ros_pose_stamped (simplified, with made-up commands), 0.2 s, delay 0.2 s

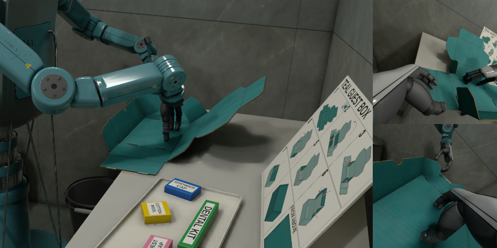R 532 23 17, 1 0 -100, 4 100 0, 69, tips 14 6 124, 21 89 125, 3 91 124. L 448 253 58, -2 -88 -48, -94 -15 32, 46, tips 15 -16 124, 21 -77 125, 4 -78 125. Camera 746 -1101 456, -14 93 -34, 98 17 7
right_pose: {position: {x: 0.5320, y: 0.0226, z: 0.0167}, orientation: {x: 0.019, y: 1.000, z: 0.000, w: 0.004}}
right_gripper: {position: 0.0690}
right_thumb: {thumb_x: 0.0140, thumb_y: 0.0059, thumb_z: 0.1242}
right_index: {index_x: 0.0209, index_y: 0.0889, index_z: 0.1250}
right_middle: {middle_x: 0.0035, middle_y: 0.0909, middle_z: 0.1245}
left_pose: {position: {x: 0.4476, y: 0.2533, z: 0.0576}, orientation: {x: 0.703, y: -0.495, z: 0.283, w: 0.425}}
left_gripper: {position: 0.0464}
left_thumb: {thumb_x: 0.0147, thumb_y: -0.0161, thumb_z: 0.1240}
left_index: {index_x: 0.0209, index_y: -0.0774, index_z: 0.1254}
left_middle: {middle_x: 0.0040, middle_y: -0.0776, middle_z: 0.1254}

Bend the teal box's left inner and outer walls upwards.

right_pose: {position: {x: 0.5293, y: 0.0168, z: -0.0048}, orientation: {x: 0.020, y: 1.000, z: -0.015, w: -0.002}}
right_gripper: {position: 0.0718}
right_thumb: {thumb_x: 0.0149, thumb_y: 0.0037, thumb_z: 0.1244}
right_index: {index_x: 0.0207, index_y: 0.0902, index_z: 0.1252}
right_middle: {middle_x: 0.0039, middle_y: 0.0918, middle_z: 0.1254}
left_pose: {position: {x: 0.3979, y: 0.2724, z: 0.0504}, orientation: {x: 0.688, y: -0.383, z: 0.367, w: 0.495}}
left_gripper: {position: 0.0561}
left_thumb: {thumb_x: 0.0151, thumb_y: -0.0107, thumb_z: 0.1240}
left_index: {index_x: 0.0209, index_y: -0.0833, index_z: 0.1254}
left_middle: {middle_x: 0.0040, middle_y: -0.0835, middle_z: 0.1254}
